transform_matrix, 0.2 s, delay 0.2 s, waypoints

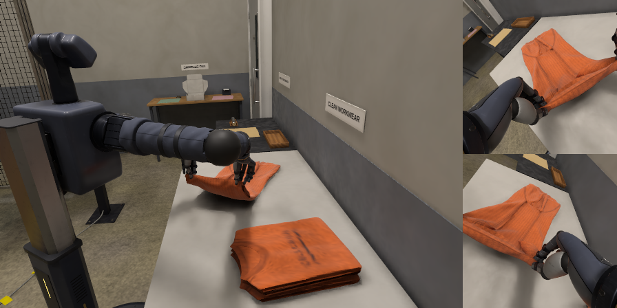R 439 -396 975, -12 15 -98, 99 13 -11, 0, tips 17 35 124, 20 50 125, 8 47 126, -13 47 122, -28 49 109. L 408 -186 975, -9 -16 -98, -99 -9 10, 0, tips 16 -35 125, 22 -50 126, 3 -49 126, -13 -47 122, -28 -49 109. Base. Camera -488 -918 1499, 80 48 -36, 49 -87 -5
right matrix: -0.113 0.986 -0.124 0.439 0.980 0.131 0.147 -0.396 0.161 -0.105 -0.981 0.975; gripper: 0.000; thumb: 0.017 0.035 0.124; index: 0.020 0.050 0.125; middle: 0.008 0.047 0.126; ring: -0.013 0.047 0.122; little: -0.028 0.049 0.109
left matrix: 0.107 -0.990 -0.088 0.408 -0.982 -0.091 -0.164 -0.186 0.155 0.104 -0.982 0.975; gripper: 0.000; thumb: 0.016 -0.035 0.125; index: 0.022 -0.050 0.126; middle: 0.003 -0.049 0.126; ring: -0.013 -0.047 0.122; little: -0.028 -0.049 0.109
base: 0.000 0.000 0.000

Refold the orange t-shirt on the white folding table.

right matrix: -0.108 0.981 -0.161 0.408 0.982 0.130 0.136 -0.402 0.155 -0.143 -0.978 0.915; thumb: 0.019 0.065 0.111; index: 0.020 0.034 0.118; middle: 0.005 0.039 0.121; little: -0.027 0.050 0.109
left matrix: 0.113 -0.986 -0.127 0.377 -0.982 -0.091 -0.168 -0.192 0.154 0.143 -0.978 0.915; thumb: 0.018 -0.067 0.111; index: 0.019 -0.031 0.117; middle: 0.005 -0.041 0.121
